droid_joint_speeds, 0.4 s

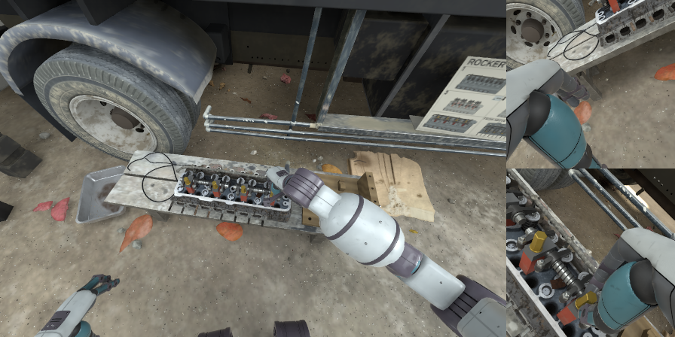R joints 46 37 -38 123 11 -74 40, 602 -123 518, 0 0 -100, 99 16 0, 4, tips 22 40 153, 24 76 155, 9 54 93. L joints -28 31 25 135 30 -37 10, 282 423 493, 0 0 -100, -100 0 0, 119, tips 21 13 152, 30 -130 154, 6 -130 154. Torso joints 252. Base. Head -6 55. Camera 257 -7 1188, 57 -6 -82, -10 -100 0

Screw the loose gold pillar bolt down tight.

[0.00, 0.00, 0.00, 0.00, 0.00, 0.00, 0.00, 1.00, 0.010, 0.084, -0.035, 0.016, -0.078, -0.036, 0.000, -0.002, -0.011, 0.00, 0.00, 0.00, 0.00, 0.00, 0.00, 0.00, 0.00, 0.000, 0.000, 0.000, 0.000, 0.000, 0.000, 0.000, 0.000, 0.000, 0.000, 0.000, 0.000, 0.000, 0.00, 0.00]
